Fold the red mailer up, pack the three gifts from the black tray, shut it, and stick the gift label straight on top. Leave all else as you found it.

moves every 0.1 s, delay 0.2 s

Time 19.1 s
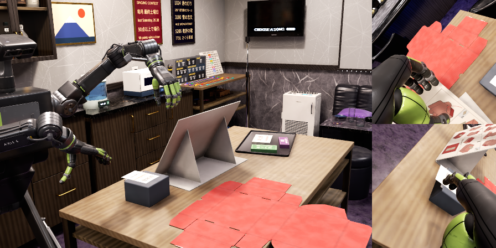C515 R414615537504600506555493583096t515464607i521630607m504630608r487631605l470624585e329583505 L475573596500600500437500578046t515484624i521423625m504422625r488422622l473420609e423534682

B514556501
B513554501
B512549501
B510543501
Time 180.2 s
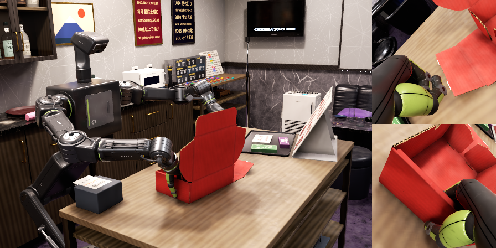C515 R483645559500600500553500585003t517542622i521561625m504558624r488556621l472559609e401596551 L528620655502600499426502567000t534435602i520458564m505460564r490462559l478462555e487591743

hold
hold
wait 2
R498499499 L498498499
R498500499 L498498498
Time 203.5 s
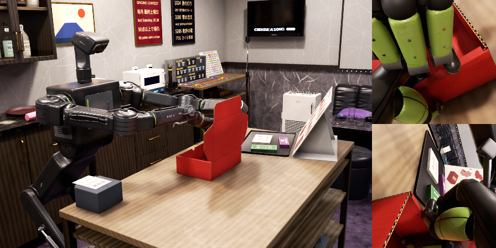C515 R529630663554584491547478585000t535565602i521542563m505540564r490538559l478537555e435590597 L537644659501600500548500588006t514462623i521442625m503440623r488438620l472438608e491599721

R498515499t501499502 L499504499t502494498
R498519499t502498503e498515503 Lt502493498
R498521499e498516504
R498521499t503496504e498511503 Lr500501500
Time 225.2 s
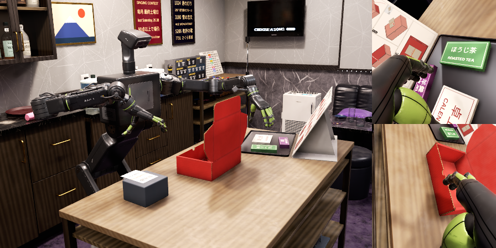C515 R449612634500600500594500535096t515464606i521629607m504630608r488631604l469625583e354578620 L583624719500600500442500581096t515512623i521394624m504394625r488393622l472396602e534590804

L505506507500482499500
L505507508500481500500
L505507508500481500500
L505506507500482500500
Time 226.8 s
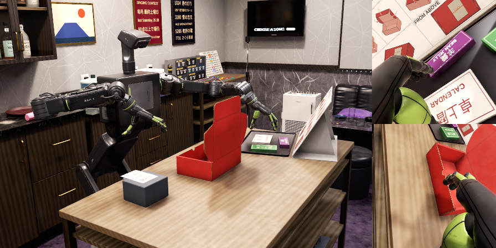C515 R448612634500600500594500535096t515464606i521629607m504630608r488631604l469625583e354578621 L589634726500600500405500531096t515512623i521394624m504394625r488393622l472396602e534593803

L499516500
L498512500
L499510500
L499509501
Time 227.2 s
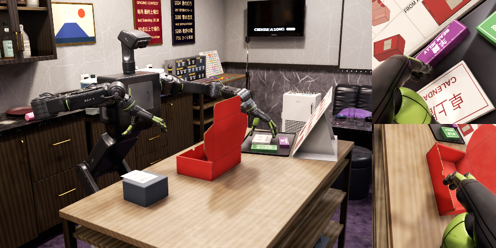C515 R449612634500600500594500535096t515464606i521629607m504630608r488631604l469625583e354578620 L589643726500600500405500530096t515512623i521394624m504394625r488393622l472396602e534595803

L499505501
hold
hold
Lt500495501i500508501m500507500r500506500l501504502
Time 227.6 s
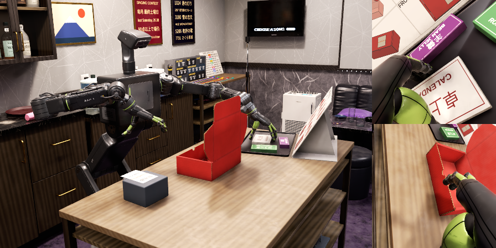C515 R448612634500600500594500535096t515464606i521629607m504630608r488631604l469625583e354578620 L588646726500600500405500530096t515512623i521394624m504394625r488393622l472396602e533596803

Lt500489501i500509501m500513500r500512500l501509505
Lt499492501m500513501r500512500
Lt499494500i500505500m500506501r500505500l500506503
Lt499497501i500502501m500501501r499500500l500503502
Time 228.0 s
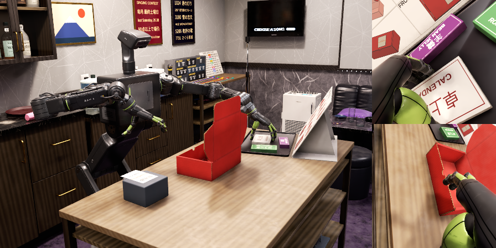C515 R448612634500600500594500535096t515464606i521629607m504630608r488631604l469625583e354578620 L589646726500600500405500530089t516505624i521402625m504401625r488402622l472402605e533596803

Lt500488502i500505501m500503500r500501500l500503501
Lt501479502i500509501m500505500r500502500
Lt501474501i500512501m501507500r500504501
Li500512501m500508500
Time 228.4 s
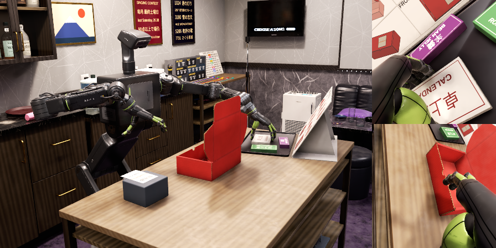C515 R448612634500600500594500535096t515464606i521629607m504630608r488631604l469625583e354578620 L588646726500600500405500530086t515503625i521403625m504402625r487403621l473407608e533596803

Lt500477501i500513502
hold
Lr501504500
hold
L499498500
L499492500
L499484500
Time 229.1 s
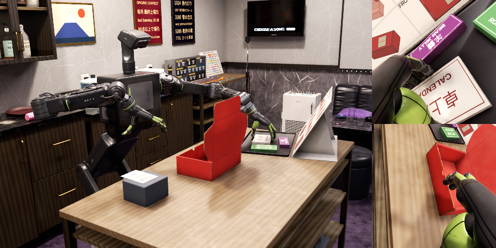C515 R448612634500600500594500535096t515464606i521629607m504630608r488631604l469625583e354578620 L588646726500600500405500530084t516502625i521403626m504403625r488403621l473408608e533596803

L500478500
L499474501
L499466500
L497460497
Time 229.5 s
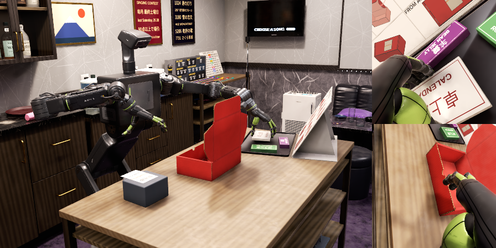C515 R449612634500600500594500535096t515464606i521629607m504630608r488631604l469625583e354578620 L588640726500600500405500530084t516502625i521403626m503403625r488403621l473408608e534595803

L486463487500502500500
L475470476500503500500
L468482468500503500500e508496481
L464493464500503500500
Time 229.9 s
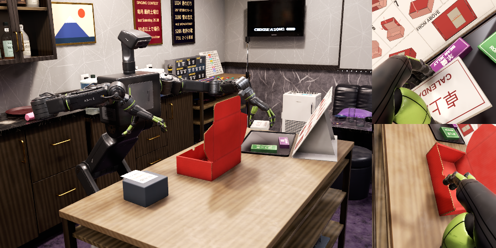C515 R449612634500600500594500535096t515464606i521629607m504630608r488631604l469625583e354578620 L584625722500600500405500532084t516502625i521403626m503403625r488403621l473408608e535591802

L462498463500503500500
L461498463500504500500
L461498462500504500500
L462498462500504500500
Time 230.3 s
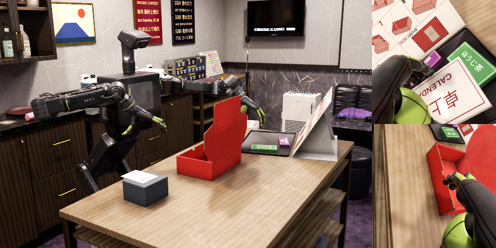C515 R449612634500600500594500535096t515464606i521629607m504630608r488631604l469625583e354578620 L568622707500600500407500536084t516502625i521403626m503403625r488403621l473408608e538592792

L462498463500503501500e504502462
L461498463500503501500e503499462
L462498463500504500500
L462499463500504500500
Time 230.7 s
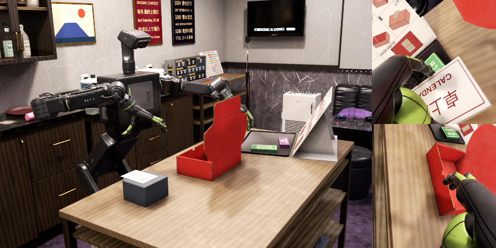C515 R448612634500600500594500535096t515464606i521629607m504630608r488631604l469625583e354578620 L551622691500600500409500541084t516502625i521403626m503403625r488403621l473408608e540594777

L462498463500504500500
L462498464500504500500
L462498464499504500500
L462498464499503500500e487497457
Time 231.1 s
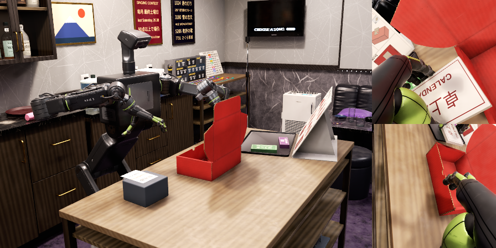C515 R448612634500600500594500535096t515464606i521629607m504630608r488631604l469625583e354578621 L534622675500600500411500546084t516502625i521403626m503403625r488403621l473408608e538594758

L462498463500503500500e484495456
L462498464500504500500t499478501m501507501r500505501e482494458
L463499465500504500500e483485463
L466497468499503500500e484475467
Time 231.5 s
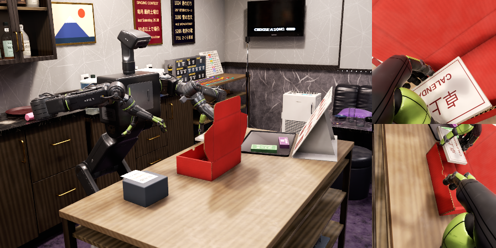C515 R448612634500600500594500535096t515464606i521629607m504630608r488631604l469625583e354578621 L517621659500600501414500551084t516502625i521403626m503403625r488403621l473408608e531593739

L473497475499502500500e485481474
L481498482499502500500t499477501i499512501m500507500r500503500e487492481
L490498491
hold
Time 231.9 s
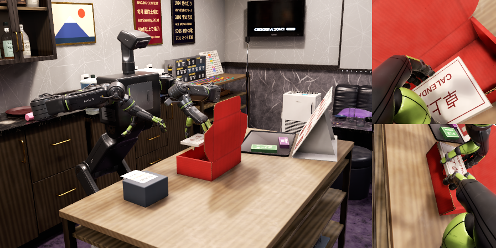C515 R448612634500600500594500535096t515464606i521629607m504630608r488631604l469625583e354578620 L503621646500600500416500554084t516503625i521404626m504403626r488403622l473408608e524586725

hold
L500499502
L501499501r501504501
L508500496
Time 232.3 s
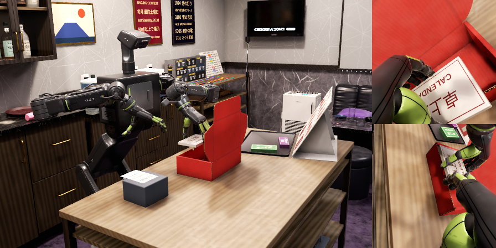C515 R448612634500600500594500535096t515464606i521629607m504630608r488631604l469625583e354578620 L501621645500600500416500555084t516502625i521404626m504403625r487403622l473408608e522585722

L517501491
R500499501 L525503486
L529506484
L523516487
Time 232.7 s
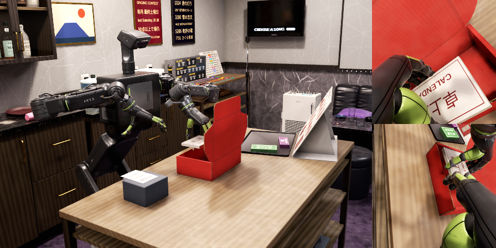C515 R448612634500600500594500535096t515464606i521629607m504630608r488631604l469625583e354578620 L506622641500600500416500555084t516502625i521404626m504403626r488403622l473408608e522586722

L514527493
L505532498e498515500
L501532500e498514501
L500527501
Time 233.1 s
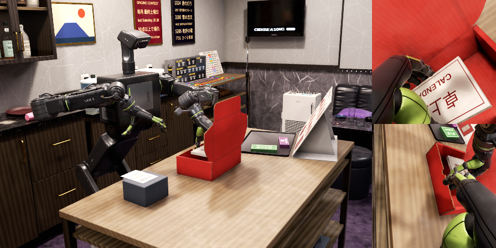C515 R448612634500600500594500535096t515464606i521629607m504630608r488631604l469625583e354578620 L515631636500600500416500555084t516502625i521404626m504403626r488403622l473408608e521589721

L500522501
L500516502
L499510501
L500508501
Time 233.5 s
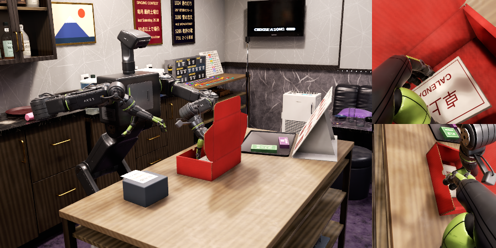C515 R448612634500600500594500535096t515464606i521629607m504630608r488631604l469625583e354578621 L515643635500600500417500555084t516502625i521404626m504403626r488403622l473408608e520596722

L500507502
hold
L500500501
hold
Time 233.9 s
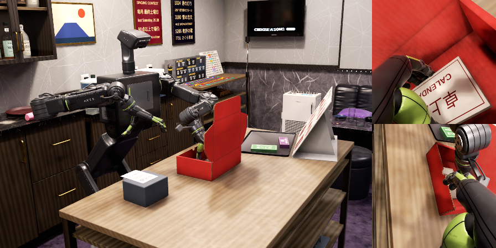C515 R448612634500600500594500535096t515464606i521629607m504630608r488631604l469625583e354578621 L515647636500600500416500555084t516502625i521404626m504403625r488403622l473408608e519597722

hold
Lt499483501i500509501m500505500r500502500
Lt500494501i500503501m500502500r500501500
Lt500501500i500499500m500499500r500499500l500499500
Lt500503500i500497500m500497500r500497500l500498500
Lt500504500i500498501m500495500r500496500l500496498
Lt500507498i500492498m500490500r500493500l500488494
Lm500490500r500493500l499488494
